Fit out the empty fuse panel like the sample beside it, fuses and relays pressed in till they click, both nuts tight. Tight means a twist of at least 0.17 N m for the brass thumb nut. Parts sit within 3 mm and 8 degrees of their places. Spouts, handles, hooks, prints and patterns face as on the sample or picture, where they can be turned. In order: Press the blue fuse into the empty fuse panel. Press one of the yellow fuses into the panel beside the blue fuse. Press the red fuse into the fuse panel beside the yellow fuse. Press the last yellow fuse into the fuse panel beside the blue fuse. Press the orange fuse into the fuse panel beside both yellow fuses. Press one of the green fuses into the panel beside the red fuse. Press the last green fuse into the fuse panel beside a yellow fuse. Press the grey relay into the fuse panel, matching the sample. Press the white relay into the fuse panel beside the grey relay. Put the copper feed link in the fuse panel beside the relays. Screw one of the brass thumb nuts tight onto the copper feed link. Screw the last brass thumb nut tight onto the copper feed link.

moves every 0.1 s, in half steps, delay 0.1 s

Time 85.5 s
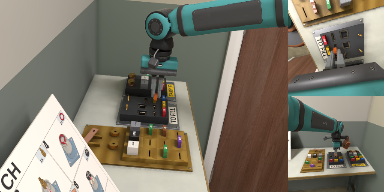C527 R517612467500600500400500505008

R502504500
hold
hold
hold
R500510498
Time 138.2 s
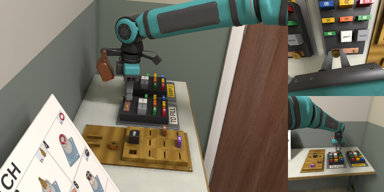C527 R495618476500600500501500400023

R502500500500650500500
R502500499502652499500
R500500500502652499500
R500500500502650499500
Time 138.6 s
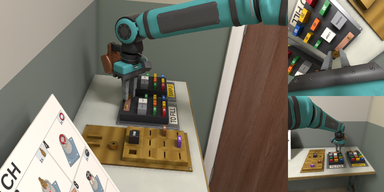C527 R495618476500600500427500431023

R502500501500650500500
R502500501502650501500
R502500500502650500500
R502500500502650500500
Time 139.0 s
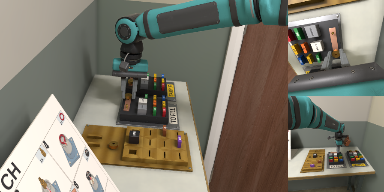C527 R495618476500600500400500507023

R502500500500650500500
R503500501500650500500
R503500501500650500500
R503500500500650500500
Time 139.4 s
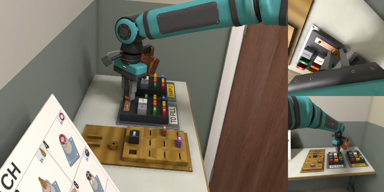C527 R495619476500600500438500578023

R503500499500650500500
R503500499500644500510
R504500501500606500508
hold
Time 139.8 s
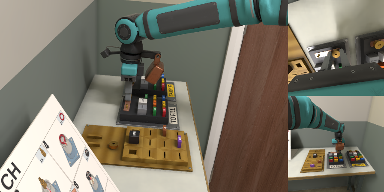C527 R495619476500600500514500599033

hold
R501496498500498500500
R501496497500456500500
R501496497500410500500
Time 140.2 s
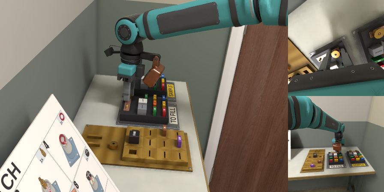C527 R495619476500600500529500596031

R502498499500372500500
R502498500500356500500
R502498498500352500500
R502496499500352500500
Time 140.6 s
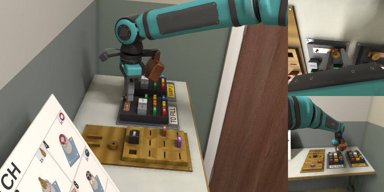C527 R495619476500600500464500593031

R503496499500352500500
R501496498500352500500
R502498499500352500500
R502498499500352500500
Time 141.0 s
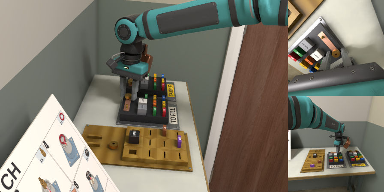C527 R495619476500600500407500537031

R502498499501352502500
R502496498500352502500
R502496498500352502500
R503496499500352500500
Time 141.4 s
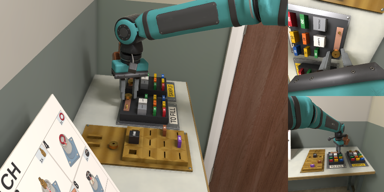C527 R495619476500600500410500457031

R503498499500352500500
R503498500500352500500
R502498499500352500500
R502496499500352500500
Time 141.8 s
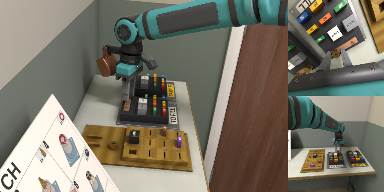C527 R495619476500600500470500405031

R502496498500352500500
R502496498500352502500
R502498498500352502500
R503498499500352500500
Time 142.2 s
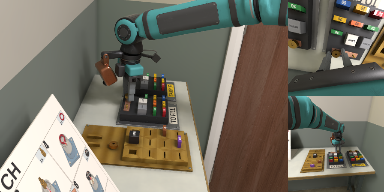C527 R495619476500600500550500413031

R503498500500352500500
R501498499499352499500
R502496499499352498500
R502496499500352500500
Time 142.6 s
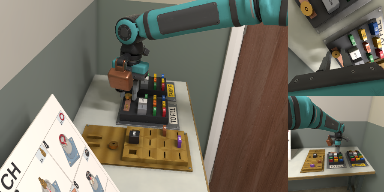C527 R495619476500600500597500478031

R502496500500352500500
R502498498500360500500
R502498499500398500500
R503498499500442500500
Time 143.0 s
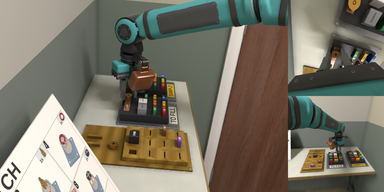C527 R495619476500600500584500555031

hold
R501496498500496500489
hold
hold
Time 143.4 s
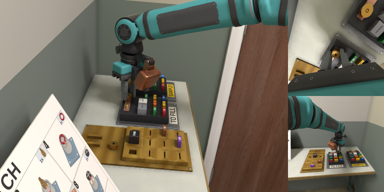C527 R495619476500600500574500568024

hold
hold
R503498500500500500495
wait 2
R503498500500546500500
R503498500500592500500
R503498500500630500500
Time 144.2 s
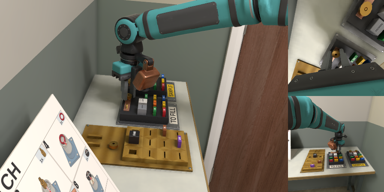C527 R495619476500600499580500560024

R503498499500644500500
R503498499500648500500
R502498498500650500500
R502498498500648500500
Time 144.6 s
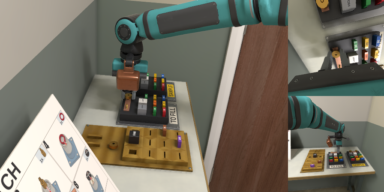C527 R495619476500600499599500486024

R502498500500648500500
R502498499500648500500
R503498500500648500500
R503498500500648500500
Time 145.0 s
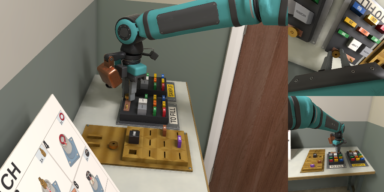C527 R495619476500600500557500418024

R503498499500648500500
R502498499501648498500
R502498498500648498500
R502498500500648500500
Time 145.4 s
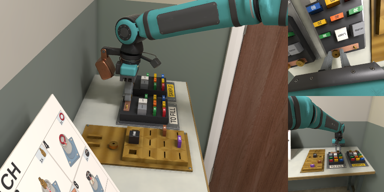C527 R495619476500600500478500402024

R502498499502648499500
R502498499502648499500
R503498500501648499500
R503498500500648500500
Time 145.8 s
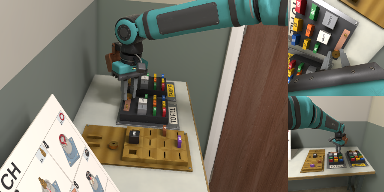C527 R495619476500600500414500449024

R503498499500648500500
R502498498500648500500
R502498498500648500500
R502498500500648500500
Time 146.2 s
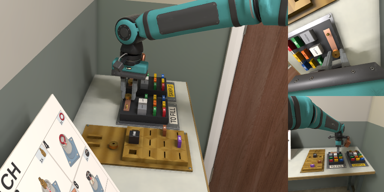C527 R495619476500600500404500529024

R502498499500648500500
R502498499500648500500
R503498500500648500500
R503498499500648500500
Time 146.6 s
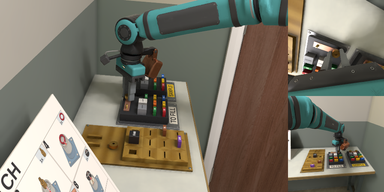C527 R495619476500600500456500590024

R503498499500642500510
R502496498500604500507
hold
hold
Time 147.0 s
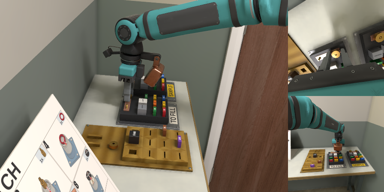C527 R495619476500600500526500597031

R502498499500496500500
R502498499500454500500
R502498499500410500500
R502496499500374500500
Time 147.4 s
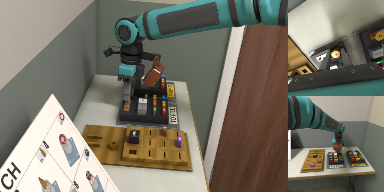C527 R495619476500600500520500598031

R502496498500358500500
R502496498500352500500
R502498499500352500500
R503498499500352500500
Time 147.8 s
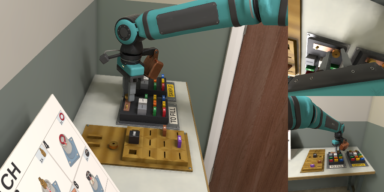C527 R495619476500600500446500584031

R503498500500352500500
R502498499501352502500
R502496499501352502500
R502496499501352502500
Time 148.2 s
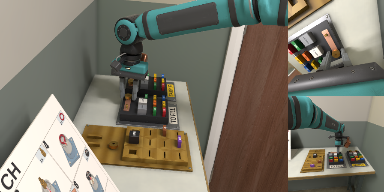C527 R495619476500600500402500517031

R502496498500352500500
R502498498500352500500
R503498499500352500500
R503498499500352500500
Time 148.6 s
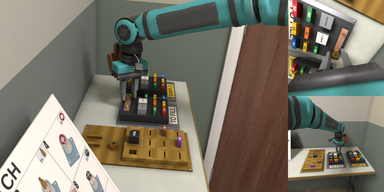C527 R495619476500600500420500440031

R503496500500352500500
R502496499500352500500
R502496499498352501500
R502498500498352502500
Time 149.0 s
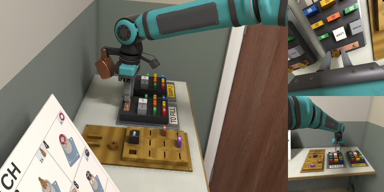C527 R495619476501600500490500400031

R502498498500352502500
R502498498500352500500
R503496499500352500500
R503496500500352500500
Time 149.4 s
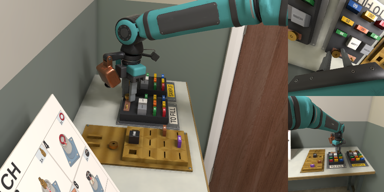C527 R495619476500600500566500425031

R501498499500352500500
R502498499500352500500
R501498497500352500500
R502496500500352500500
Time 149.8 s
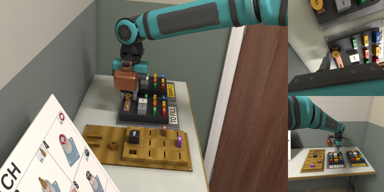C527 R495619476500600500600500498031

R502496498500360500500
R502496499500398500500
R503498499500442500500
hold
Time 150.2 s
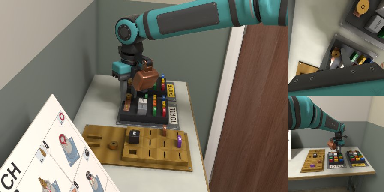C527 R495619476500600500577500564031

R503498500500494500489
hold
hold
R501496499
hold
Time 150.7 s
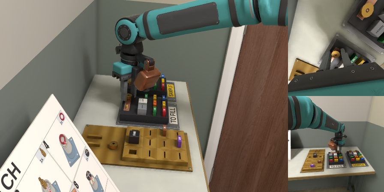C527 R495619476500600499574500568031

hold
hold
hold
R503496500500546500495
R503496500500592500500
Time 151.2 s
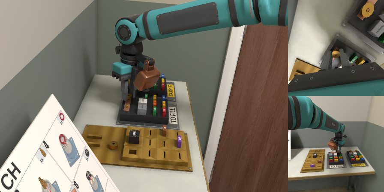C527 R495619476500600499574500567024

R503496500500632500500
R503496499500644500500
R503496499500648500500
R502496498500650500500
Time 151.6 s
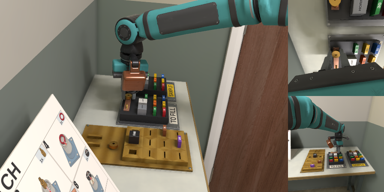C527 R495619476500600500600500506024

R502496498500650500500
R502496500500648500500
R502496499500648500500
R502496499500648500500
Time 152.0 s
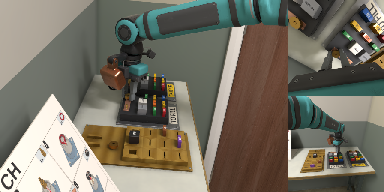C527 R495619476500600500572500431024

R503496500500648500500
R503496499500648500500
R502496499500648500500
R502496498500648500500
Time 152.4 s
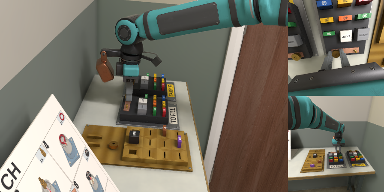C527 R495619476500600500498500400024

R502496500500648500500
R502496499500648500500
R502496499500648500500
R503496500500648500500
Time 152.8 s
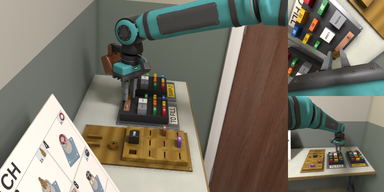C527 R495619476500600500426500433024

R503496500500648500500
R503496499500648500500
R502496498500648500500
R502496498500648500500
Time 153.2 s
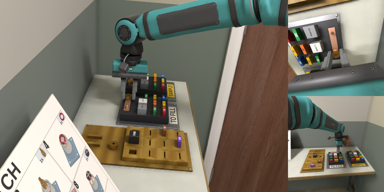C527 R495619476500600500400500509024

R502496500500648500500
R502496499500650500500
R502496499500650500500
R503496500500648500500
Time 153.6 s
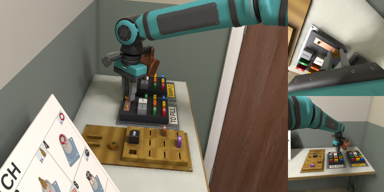C527 R495619476500600500439500579024

R503496499500648500500
R503496499500640500510
R502496498500602500507
R502496498500558500500
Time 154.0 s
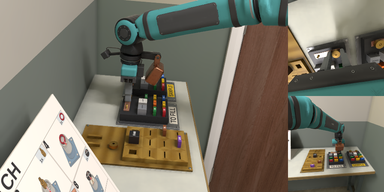C527 R495619476500600500515500599033

R502498500
R502498499498498501500
R502498499500456500500
R502498499500410500500
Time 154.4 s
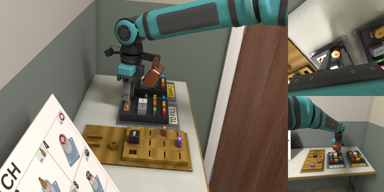C527 R495619476500600500530500595031

R501498498500372500500
R502498498500356500500
R502496498500352500500
R502496499500352500500
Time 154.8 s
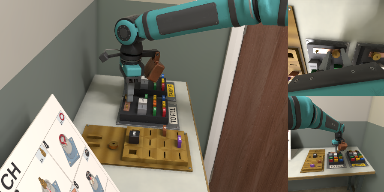C527 R495619476500600500465500593031

R503496499500352500500
R503498500500352500500
R503498500501352502500
R502498499501352502500
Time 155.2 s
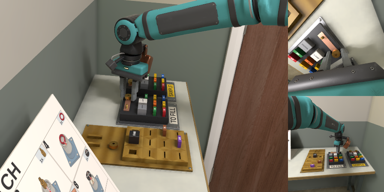C527 R495619476501600500407501538031

R502496499501352502500
R502496498500352500500
R502496498500352500500
R503498499500352500500
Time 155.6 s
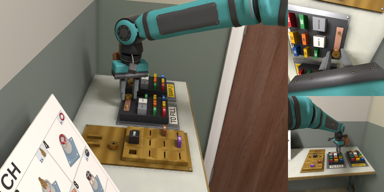C527 R495619476500600500409500458031

R503498499500352500500
R503498500500352500500
R502496499500352500500
R502496499498352501500
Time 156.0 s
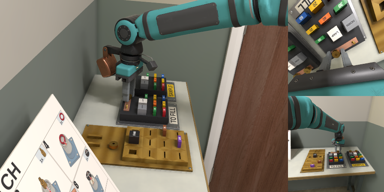C527 R495619476500600500470500405031

R502496498498352500500
R502498498500352500500
R502498498500352500500
R503498499500352500500
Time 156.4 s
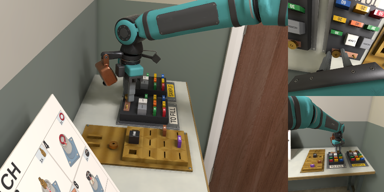C527 R495619476500600500549500413031

R503496500500352500500
R501496499500352500500
R502496499500352500500
R502498499500352500500
